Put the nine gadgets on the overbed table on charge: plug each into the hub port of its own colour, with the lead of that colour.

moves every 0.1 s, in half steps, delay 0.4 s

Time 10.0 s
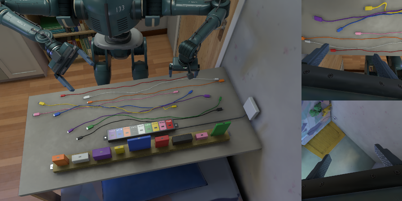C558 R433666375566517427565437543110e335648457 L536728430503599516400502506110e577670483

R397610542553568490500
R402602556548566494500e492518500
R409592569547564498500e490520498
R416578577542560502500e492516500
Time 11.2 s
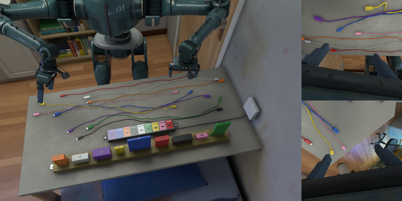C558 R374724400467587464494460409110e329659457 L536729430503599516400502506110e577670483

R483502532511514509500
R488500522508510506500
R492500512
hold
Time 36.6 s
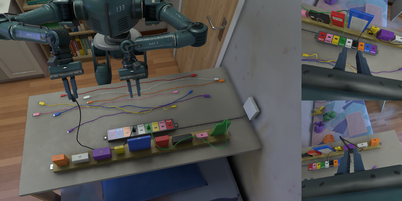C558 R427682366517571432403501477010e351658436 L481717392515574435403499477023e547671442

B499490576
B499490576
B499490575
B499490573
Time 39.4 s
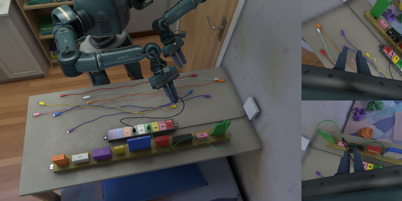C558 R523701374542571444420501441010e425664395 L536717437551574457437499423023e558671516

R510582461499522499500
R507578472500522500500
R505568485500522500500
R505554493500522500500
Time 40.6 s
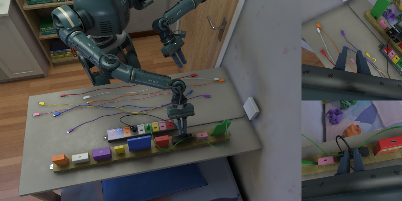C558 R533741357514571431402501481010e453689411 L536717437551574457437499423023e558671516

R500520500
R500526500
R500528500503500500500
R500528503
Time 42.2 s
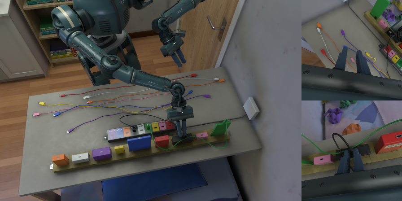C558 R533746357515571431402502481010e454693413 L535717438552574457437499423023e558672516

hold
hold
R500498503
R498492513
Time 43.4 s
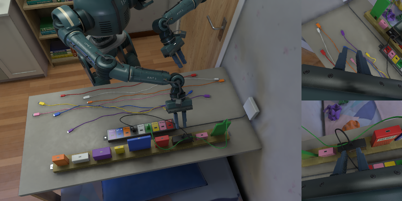C558 R531738366514574434402501481023e449685407 L536717437551574457437499423023e558671516

R494470514
R497488506
hold
hold
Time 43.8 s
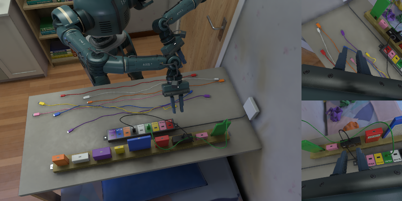C558 R526721376514574434402501481023e444674404 L536717437551574457437499423023e558671516

hold
B500500496
B500500487
B500500473
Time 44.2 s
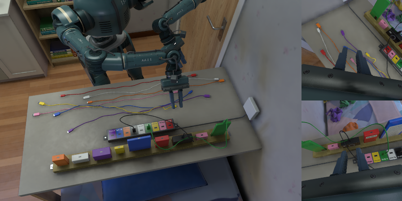C558 R526717377514574434402501481023e444672404 L536717437551574457437499423023e558671516

B500500458
B500500446
B500500438
B500500431
B500500428
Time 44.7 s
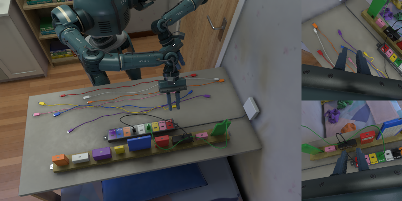C558 R520717374511574434401501485023e439672403 L533717433550574455434499425023e558671511

R499500501 B500500427
B500500430
B500500436
B500500446
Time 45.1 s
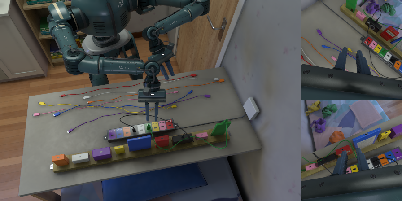C558 R494717360499574433400501503023e420672404 L517717416541574447421499439023e556671489

B500500457
B501500469
B501500483
hold
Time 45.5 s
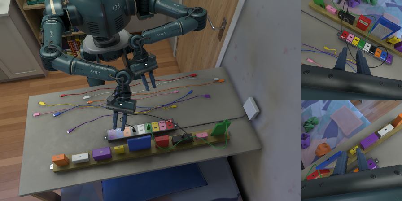C558 R460717351485574435403501524023e397672409 L495717400529574439410499457023e548671463

hold
hold
hold
hold
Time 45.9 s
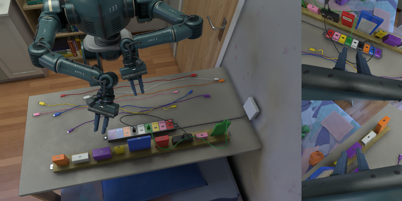C558 R444717349478574436406501534023e387672413 L483717394522574437406499466023e542671452

R497502503505492506500 L507500502504506496500
R491502505509484513500 L515502505510512491500
R483504508513478518500 L526506508516518488500
R477508510516474521500 L536508510519522485500
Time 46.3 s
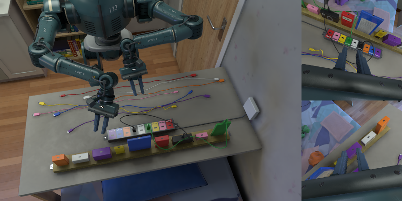C558 R444717349478574436406501534023e387672413 L484717395522574437406499466023e543671452

R471512513516474521500 L547510514521522484500
R468514515517474522500 L553510517521522484500
R467512517516472523500 L557510518521522484500
R467512517516472523500 L557512518521522484500
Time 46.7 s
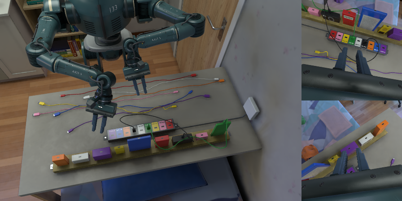C558 R442718350479577439403489521023e385671413 L488718396521578441403508476023e545671454

R467514517517472522500 L556512517519522485500e526496538
R467514517517472522500 L556512517519522485500
R465514515517474522500 L556512517521524484500
R468514515517474522500 L556514517521524484500
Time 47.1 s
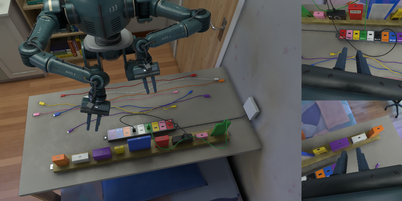C558 R435721353478580444404472498023e379671413 L499720400522584450403522495023e552671462

R468516515517472522500e477492505 L556514517521522484500
R468516515516472523500 L556514517519522483500
R468516515517472522500 L556514517519522483500
R468516515517474522500 L556514517521522484500
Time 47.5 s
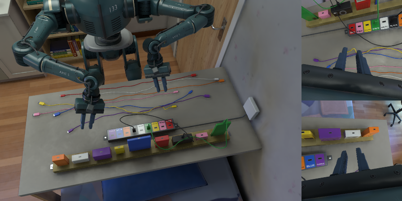C558 R427724357475583449413458474023e372670413 L511723403523588459407532516023e558671470

R468518515517474522500 L556514517521522484500
R470518514516472523500 L554516518521522484500e509498522
R470518514516472523500 L553518517521522484500
R470518514517474522500 L554516515521522484500
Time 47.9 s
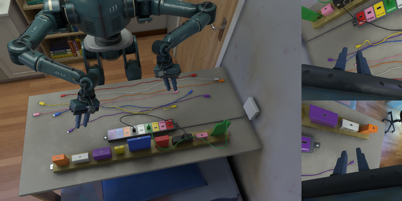C558 R420727360472584454429449451023e368669414 L524726407528591468415539537023e561672477

R470520514517474522500 L554518515521524484500
R471522513517472522500 L553518517519524483500
R472522514517472522500 L553518517519522483500
R472522514515472522500e491496502 L553520517521522484500
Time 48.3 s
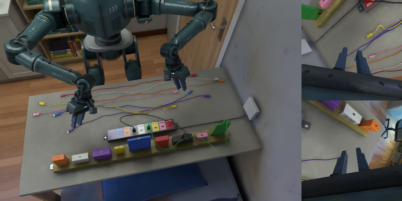C558 R414731364466584458451446432023e364669414 L535729411534591477428541556023e563673481

R474524513515472522500e496496501 L553522517519522485500
R475524512517472522500 L552524515519522485500
R475526512517474522500 L550526514521522484500
R477528510517474522500 L549526515521522484500
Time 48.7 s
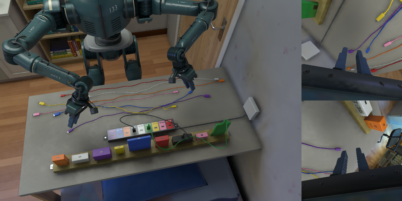C558 R407736367461583461475449417023e362670415 L547733414541590484444538574023e565674485

R480530510517472522500 L547528516519522483500
R483532510516472523500 L547532516519524483500
R484532509515472522500 L545536513519524485500
R485534508517472522500 L540540512519522485500
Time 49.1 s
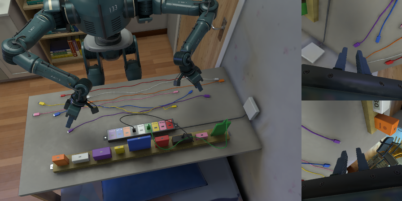C558 R402741369455581462501458409023e361670415 L558739418549587490462531587023e566676488

R488534505517472522500 L531540510521522484500e498500491
R494530503516474523500 L524540508521522484500
R497524503516474523500e524506494 L517534504519522483500
R499520501516474521500e523500495 L508530503519522485500e497514484
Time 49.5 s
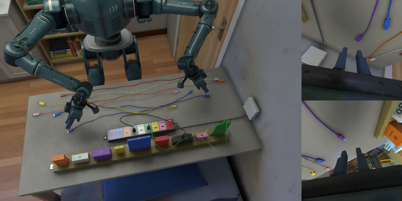C558 R398748371450578461527471408023e361672414 L568746421557582493481521596023e566678490

R500514500513476518500e519504497 L501520501516520488500e500522492
R500510500511482515500e509512498 L501512501512514489500
R501504499507490507500e501510499 L500504500507508493500
hold
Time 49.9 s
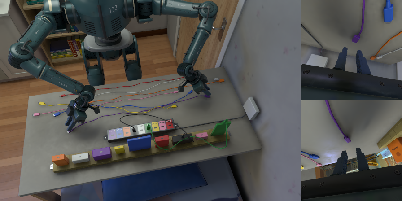C558 R397754372445573460549490414023e365674413 L573754422566575495500507600023e566679487

R500498500
hold
hold
hold
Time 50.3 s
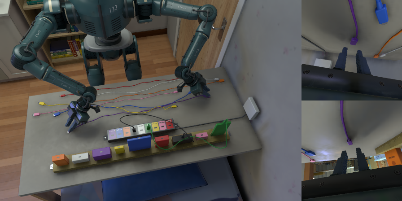C558 R397756372444572459559500419023e367676413 L573757423570571494509499600023e565682485

R500512500 L500512500
R499524501 L500524500
R500528500 L500528500
R499524499499502501500 L500524500
R500516500 L500516500
R500510500 L500508500
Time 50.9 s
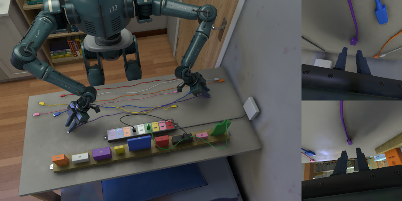C558 R397757372444572459559500419023e367676413 L573757423570571494509499600023e565682484

L500504500
hold
hold
R501500501500500500477 L500500500500500500477
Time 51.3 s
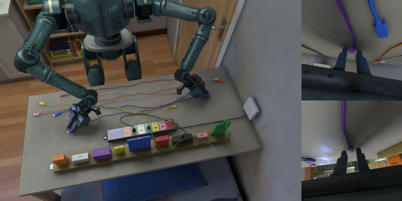C558 R396762372443571459558500419023e369680412 L573763423570571495509499600023e564684483

hold
Re493506501 L500502500
hold
hold
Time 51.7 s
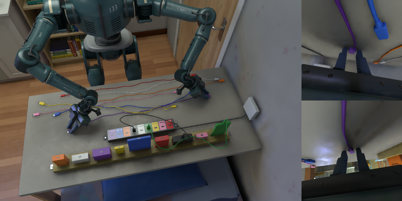C558 R396763372443571459558500419023e369680412 L573763423570571494509499600023e564684482

hold
R499496499 L496490498
R499488499499502499500 L492476497499500501500
R499476499498506491500 L486452494494494505500
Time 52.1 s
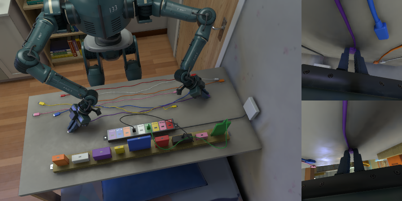C558 R397763372443571459558500419010e368681412 L573763423570571494509499600014e564685483

R496464498495512486500 L479432489488488511500
R496456498492520480500 L471416483484482515500e504472513
R496452496490524474500 L466408477481478517500e499466501
R496450496489524473500 L460406468479476519500
R496450496490524474500 L456410464479478519500
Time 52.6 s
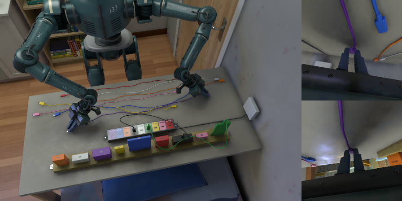C558 R396760372444572459557497418010e367679413 L572758422569572494508501600014e565683484

R496450496490526474500 L454416458479478519500
R496450493489526473500 L451420450479476519500
R495452491489524473500 L448426442479476519500
R493452490489524473500 L444434438478478520500
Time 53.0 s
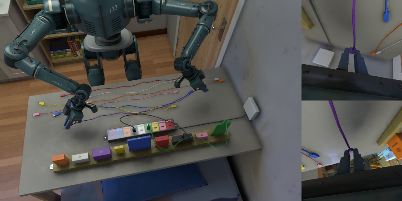C558 R396750371451579462541482410010e358674415 L564738417560579493491515598014e565677485

R495452488490524474500 L444442435478478520500
R495452488490524474500 L441446432479478519500e466472450
R495452486489526473500 L435452432479478519500e460472447
R495454486490526471500 L430456431479478519500
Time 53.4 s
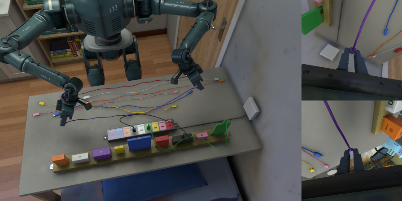C558 R395739369461585464518469407010e350670418 L554721406550586490471527592014e561671478

R495452483489524473500 L425460436478478520500
R494454481490524474500e477488516 L419466441478476520500
R494456478490524474500e481488515 L413472446476476519500
R494456476489524473500 L409476450478478517500
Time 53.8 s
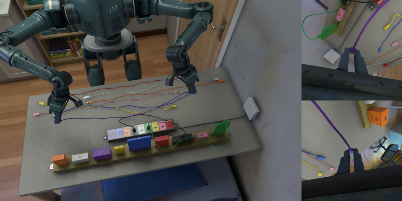C558 R394728367472589463493460408010e343668422 L541709392539590484452535580014e554666467

R496458474489524473500 L405482454479478519500
R497458473489526473500 L402486457478478520500e454492464
R500458476489526473500 L401492463478478520500e455494468
R505456479489524473500 L398496468479478519500e453498469
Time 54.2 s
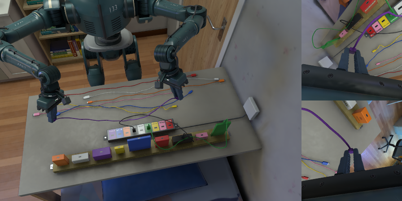C558 R393718363483590461468457415010e338666425 L523701378530592475433539563014e544663456

R511454482489524473500 L398506471479478519500e452504468
R515454484489524473500 L397512472478476520500e452508471
R518454487490524474500 L398524477478476520500e453514472
R520456490490524474500 L402536481478478520500e453518472
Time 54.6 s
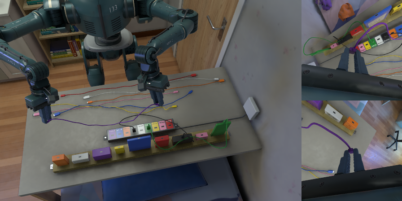C558 R392709357494589455444460427010e335665427 L502698369522591465419537545014e534661448

R524456491489524473500 L409550486478478520500
R526456493489524473500 L417566492478478520500
R527456494489524473500 L429578499478478520500
R529458496489524473500 L440588506479476519500
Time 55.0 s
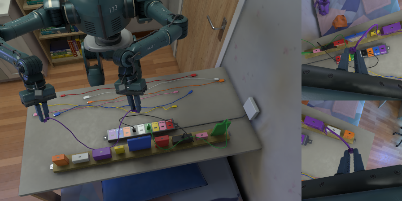C558 R395699354503586449425468442010e335664428 L480701363517587454408530524014e523663441

R530458497489526473500 L450594508481476520500
R530460497490524474500e511484498 L459598508479478519500e481558491
R530462500491520478500e504488502 L470594506481482517500e483554494
R528464501492516483500e514486495 L478588506485486513500
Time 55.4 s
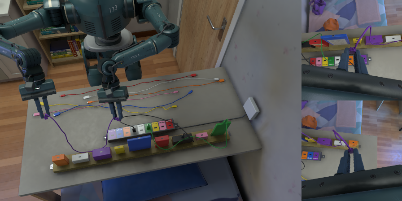C558 R400689352510580441410482460010e335663428 L461714361514581442402519503014e515671436

R524472500496510490500e514488495 L488572505493490507500
R518480499e514490495 L494558503497496503500
R511486501e513490496 L499538501
R506490500 L500522500
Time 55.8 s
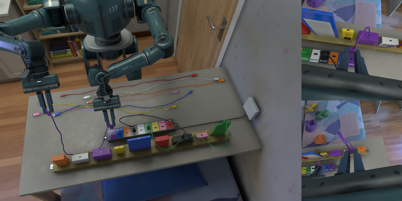C558 R407680352514573433403497477010e338660427 L452735363513573433401505486014e511683434

L500510500
hold
hold
L501506501
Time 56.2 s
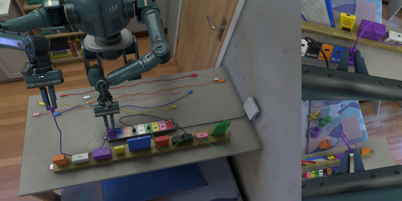C558 R411675352514571431402501481010e341658426 L450748364514571431402501481014e508691434

L501512501
L500520500
L500526500501502501500
L499530501
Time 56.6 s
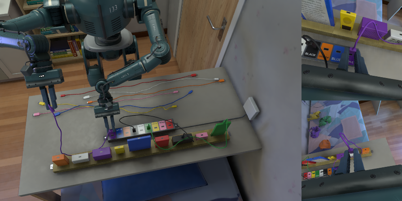C558 R411675352514571431402501481010e341657426 L450749364514571431402501481014e508692434

L500530503504500502500
L498530504
L498536504507500502500
R502502496500500500500 L500540506
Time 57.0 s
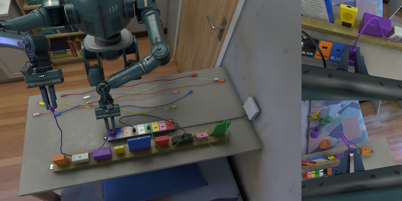C558 R411675352514571431402501481010e341657426 L450754364513571431402500482014e508694434

R500504494 L500544506
L500544506511502503500
hold
hold
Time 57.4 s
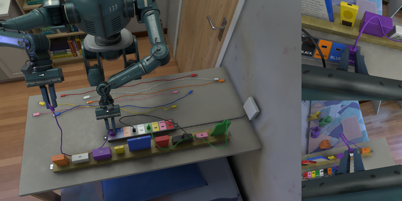C558 R411674353514571431402501481010e341657426 L450755364513570430402500482014e507696434

L500524503
L500506503511500503510e501490499
L500502503508500503509
L500496500
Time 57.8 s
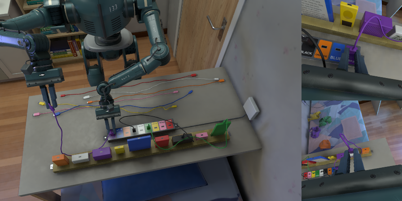C558 R411674353514571431402501481010e341657426 L450755364513570430402500482014e508696434

L500494500
hold
hold
R500500500 L499500501
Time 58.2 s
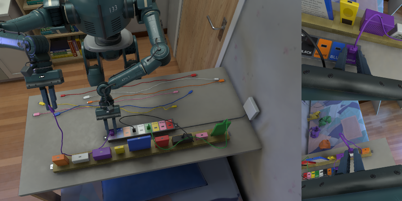C558 R411675352514571431402501481010e341657426 L450755364512573433402499482023e508695434

L498494510
R501502501 L498484521
R508508500 L495466537
R517520501 L493448552
